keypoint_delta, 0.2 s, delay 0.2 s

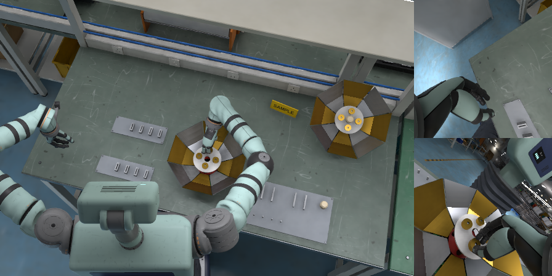R -13 1596 675, -1 100 -2, -50 -2 -86, 10, tips 13 28 104, 20 51 105, 5 51 105. L -543 1501 662, 59 80 -1, 80 -59 15, 16, tips 13 -25 105, 20 -54 105, 6 -54 106. Base. Camera 1718, -1 91 41, 100 1 0

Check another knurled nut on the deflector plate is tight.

R500509499503500504497500497t500500500i500500500m500500500 L500500499503497501495503500t500500500i500501500m500500500 B500500500
